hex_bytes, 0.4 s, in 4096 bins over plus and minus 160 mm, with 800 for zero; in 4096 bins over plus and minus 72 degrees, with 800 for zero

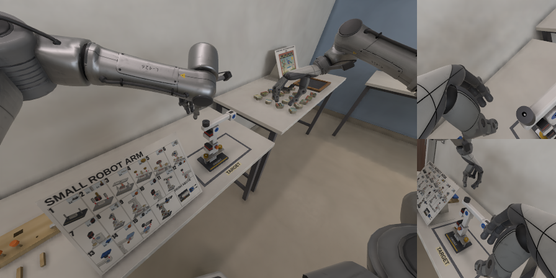R 305 283 556, -23 96 -14, -93 -18 31, 38, tips 14 23 134, 25 78 135, 7 77 136, -11 43 72. L -62 309 509, -3 100 2, 52 3 -85, 31, tips 15 -27 134, 26 -74 135, 7 -74 136, -11 -43 71. Base. Camera 634, 0 66 75, 100 0 0

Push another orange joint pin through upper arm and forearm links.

7FF801801800800800A288008008008008008008008008008008008003986157548138109C9C278007B17EF8008207FA80082A7F67F48037FF800800800
